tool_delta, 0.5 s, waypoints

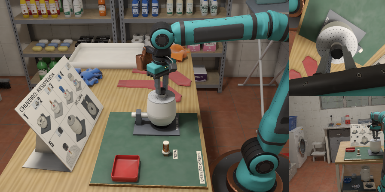R 49 616 1039, 0 100 0, -78 0 -63, 27. Camera 805, -2 53 85, 100 3 0

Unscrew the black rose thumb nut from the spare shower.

R500500499500500353473
